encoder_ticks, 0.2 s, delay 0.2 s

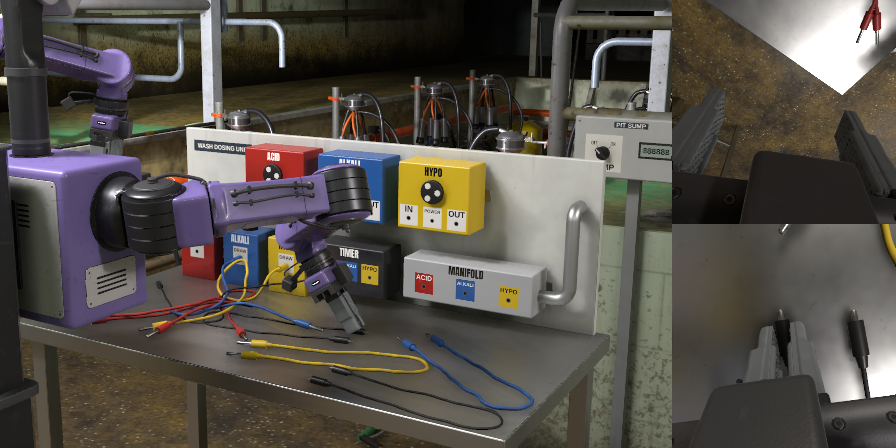R joints 98 46 62 100 -76 -110 172, 522 -327 19, 9 -54 -84, -99 -17 0, 12. L joints 166 24 24 105 -4 -96 -6, 441 232 282, -6 13 -99, -91 -42 0, 94. Torso joints 670. Base. Camera -996 -1213 610, 83 51 -22, 52 -85 0
3166,2576,2749,3184,1180,794,4006,12,3939,2321,2321,3247,1998,961,1981,94,670,0,0,2048

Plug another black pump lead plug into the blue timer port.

3188,2587,2750,3200,1192,783,3998,0,3940,2321,2321,3247,1998,961,1981,94,670,0,0,2048
